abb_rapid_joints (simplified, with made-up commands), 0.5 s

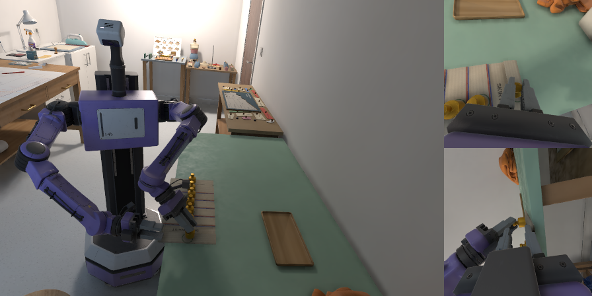R joints 82 18 64 66 77 -38 -57, 658 75 33, 45 89 0, 0 0 -100, 30. L joints 108 9 52 67 48 93 82, 685 176 58, 45 54 -71, 77 -64 0, 16. Torso joints 613. Base. Camera 1341 -47 715, -81 38 -45, 37 92 11
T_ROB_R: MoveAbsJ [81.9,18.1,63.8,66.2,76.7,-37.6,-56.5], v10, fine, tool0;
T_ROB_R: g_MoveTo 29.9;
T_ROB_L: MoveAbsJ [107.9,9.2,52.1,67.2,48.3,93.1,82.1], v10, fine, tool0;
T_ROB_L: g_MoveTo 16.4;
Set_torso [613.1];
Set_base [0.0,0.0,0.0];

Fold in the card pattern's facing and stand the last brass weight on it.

T_ROB_R: MoveAbsJ [81.9,18.0,63.7,66.1,76.7,-37.7,-56.4], v10, fine, tool0;
T_ROB_R: g_MoveTo 30.0;
T_ROB_L: MoveAbsJ [105.8,7.3,52.2,64.5,48.0,92.5,82.6], v30, fine, tool0;
T_ROB_L: g_MoveTo 0.4;
